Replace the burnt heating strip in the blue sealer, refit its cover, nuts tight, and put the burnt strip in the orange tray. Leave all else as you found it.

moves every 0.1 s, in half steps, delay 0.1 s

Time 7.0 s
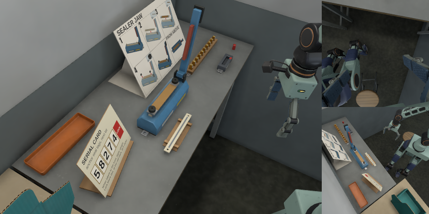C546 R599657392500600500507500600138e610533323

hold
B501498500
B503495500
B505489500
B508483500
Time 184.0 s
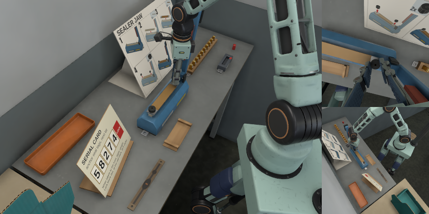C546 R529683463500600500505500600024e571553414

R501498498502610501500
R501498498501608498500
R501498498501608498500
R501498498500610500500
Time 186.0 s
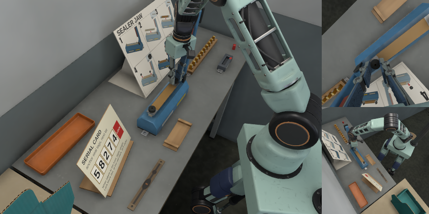C546 R530684463500600500419499442024e539558396

R500496500500500500500
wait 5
R500494500
hold
hold
R500494500501500498510
R500494500501492498500
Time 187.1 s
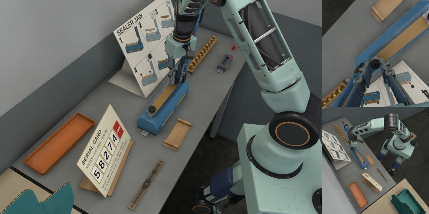C546 R530684463500600500418500443024e539558396

R500494500500452500500
R501500498498412499500
R501502498498394499500
R499502497498388499500
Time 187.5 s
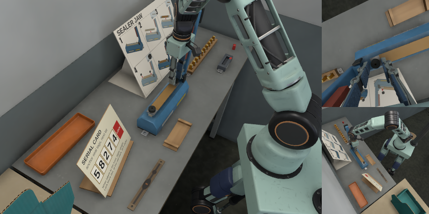C546 R530683463500600500450500413034e541556397

R500500500500390500500
R501500503499390502500
R503500499498388499500
R500500500498388499500
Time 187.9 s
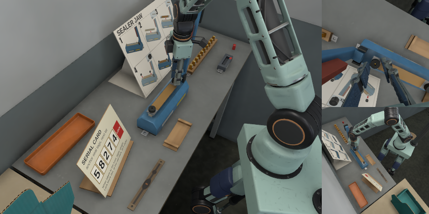C546 R530683463500600500531500405034e548554401

R498500499500390500500
R500500500500390500500
R501500498498392499500
R500500500498392499500e536498521
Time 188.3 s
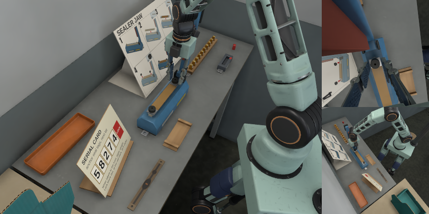C546 R530683463500600501592500461034e555553404

R499500502497392501500
R499500502497390501500
R500500500500392500500
R501500498500390500500
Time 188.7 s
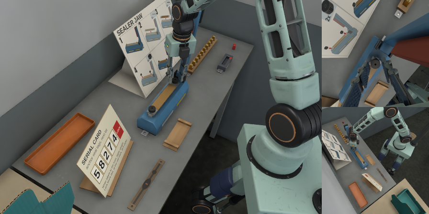C546 R529683463500600500591500541034e562552408

R501500498498390499500
R500502500498390499500
R499500502500390500500
R500500500500392500500
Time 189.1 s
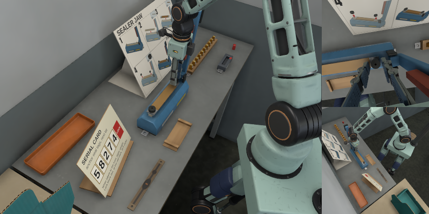C546 R529683463500600500531500595034e568553412

R501500498498388499500
R500502500498396499484e535510523
R499500502499436502500
R500500500499488502500
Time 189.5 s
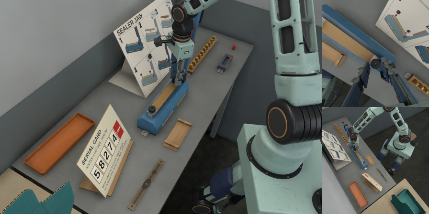C546 R529683463500600500455500589030e575554416

R498500499500546500500
R500500500500590500500
R500500500500606500500
R500500500500612500490
